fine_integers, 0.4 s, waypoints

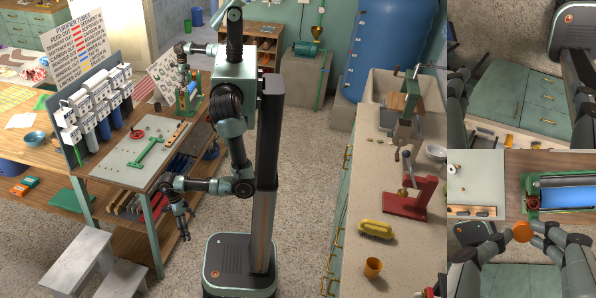R 397 -663 248, 1 0 -100, -17 -99 0, 20, tips 0 -19 146, 12 19 147, -12 18 147. L 222 311 78, -36 17 -92, -5 -99 -16, 126, tips 0 75 145, 12 -74 147, -12 -74 147. Base. Camera -10 1289 1293, 6 -78 -62, -100 -8 -1
39706,-66266,24838,-31288,2629,-128,2028,0,-1892,14577,1152,1872,14655,-1151,1821,14691,22204,31131,7757,-29216,327,5550,12610,0,7513,14545,1151,-7408,14653,-1152,-7408,14653,0,0,0

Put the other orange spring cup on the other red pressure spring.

40139,-66527,25161,-31305,2616,-118,546,0,-1381,14365,1152,1501,14562,-1152,1372,14560,22342,31205,7696,-29211,328,5556,12610,0,7515,14544,1151,-7410,14652,-1151,-7410,14652,-24,-28,0
